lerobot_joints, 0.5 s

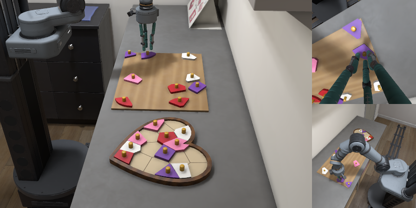R joints -30 4 37 114 -9 34 -1, 505 234 862, 0 0 -100, -33 95 0, 27. Torso joints 755. Base. Camera 659 -1393 1622, -6 83 -56, 100 7 0
{"j1.pos": -30.4, "j2.pos": 3.6, "j3.pos": 36.5, "j4.pos": 113.8, "j5.pos": -9.0, "j6.pos": 34.4, "j7.pos": -0.9, "grip.pos": 21, "t1.pos": 754.9, "forward.pos": 0.0, "left.pos": 0.0, "turn_left.pos": 0.0}

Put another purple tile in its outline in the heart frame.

{"j1.pos": -29.8, "j2.pos": 3.5, "j3.pos": 39.8, "j4.pos": 113.1, "j5.pos": -6.5, "j6.pos": 31.5, "j7.pos": -2.1, "grip.pos": 21, "t1.pos": 754.9, "forward.pos": 0.0, "left.pos": 0.0, "turn_left.pos": 0.0}
